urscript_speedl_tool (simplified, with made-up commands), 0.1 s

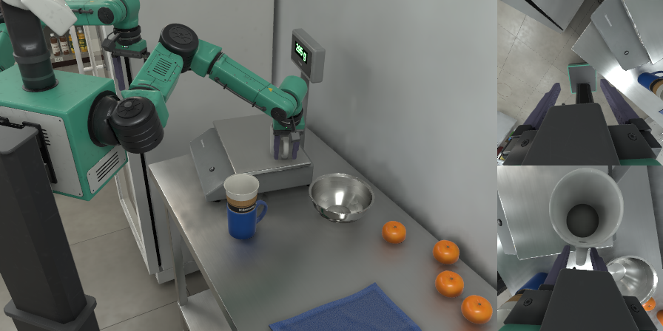R 104 737 1092, -1 97 23, 100 0 3, 40. L -314 568 1174, 0 100 0, 95 0 -32, 80. Camera 878, 0 58 82, 100 0 0

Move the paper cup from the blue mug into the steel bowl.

right: speedl(in_tool([-0.005, 0.000, -0.036, 0.00, 0.04, 0.00]), a=5)
right: rq_move(128)
left: speedl(in_tool([0.000, 0.000, 0.000, 0.00, 0.00, 0.00]), a=5)
left: rq_move(0)
